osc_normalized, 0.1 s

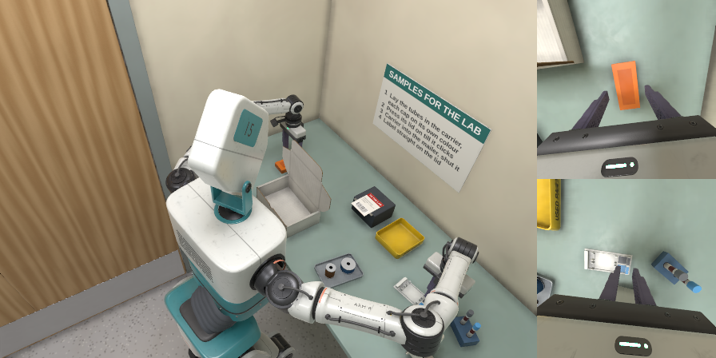R 485 -462 68, 0 0 -100, -4 -100 0, 28. L 609 331 68, 0 0 -100, 18 98 0, 84. Base. Camera -288 -570 1196, 45 54 -71, 76 -65 0

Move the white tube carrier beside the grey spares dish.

[0.003, -0.007, -0.050, 0.004, 0.006, 0.000, 0.57, 0.000, 0.000, 0.000, 0.000, 0.000, 0.000, -0.31, 0.000, 0.000, 0.000]
